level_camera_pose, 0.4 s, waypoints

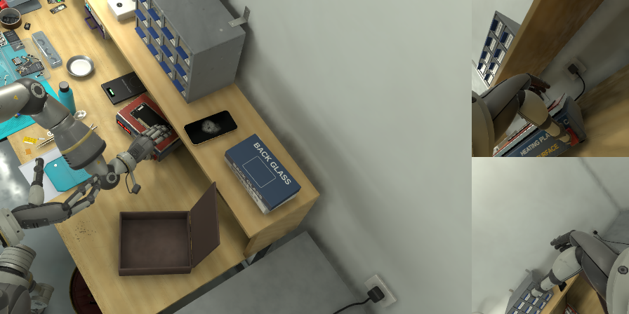R -161 830 411, 24 0 97, 97 3 -24, 81, tips 13 -10 103, 18 89 104, 3 90 105, -11 90 102, -24 88 86. L -13 1397 806, 52 62 59, -42 79 -46, 81, tips 12 13 102, 18 -89 104, 3 -89 105, -11 -90 102, -23 -87 86. Camera 1466, 14 86 48, 99 -16 0
R460708353524500597597503476081t500500500i500500500m500500500r500500500l500500500 L497849451552562559458579454081t500500500i500500500m500500500r500500500l500500500

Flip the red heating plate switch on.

R460708353524500597597504476081 L495848449553561559459579455081t502494502i500499499
